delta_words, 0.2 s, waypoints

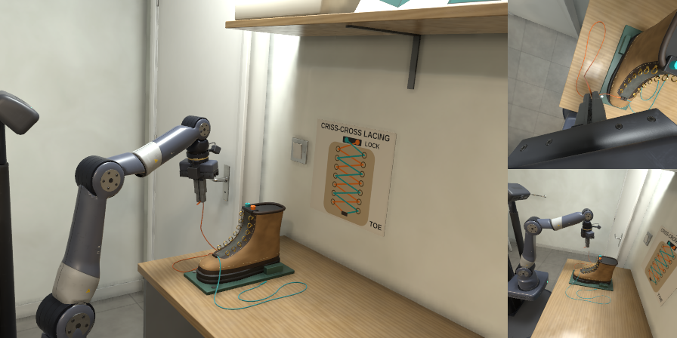R -139 417 1454, 10 99 10, 94 -6 -33, 4. Base. Camera 642, 1 21 98, 100 -6 0

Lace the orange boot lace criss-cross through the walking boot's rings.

R up 14 near 13 tipaway 4 cw 23 tipleft 2 close 4 B500500500
